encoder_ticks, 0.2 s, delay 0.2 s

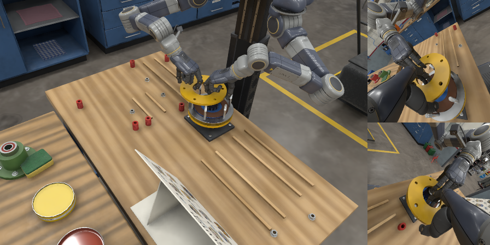R joints 31 73 -76 99 97 -76 -37, 392 -1 170, 0 0 -100, -19 98 0, 57, tips 15 11 124, 24 82 125, 7 82 125, -10 40 66, -21 39 59. L joints 62 64 -74 117 91 -82 -29, 367 130 169, 0 0 -100, -19 98 0, 56, tips 15 -11 125, 24 -82 125, 6 -82 126, -9 -40 66, -21 -39 60. Torso joints 622. Base. Camera 1191 560 896, -58 -42 -70, -61 79 4
2405,2876,1187,3174,3149,1179,1624,57,15,11,124,24,82,125,7,82,125,-10,40,66,-21,39,59,2758,2779,1201,3380,3084,1117,1716,56,15,-11,125,24,-82,125,6,-82,126,-9,-40,66,-21,-39,60,622,0,0,2048

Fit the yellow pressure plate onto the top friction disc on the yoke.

2407,2875,1187,3175,3149,1178,1623,32,16,25,123,23,74,125,6,74,124,-10,40,65,-21,39,58,2758,2780,1201,3380,3084,1117,1717,32,15,-26,123,23,-74,125,6,-73,124,-10,-40,64,-21,-39,58,622,0,0,2048
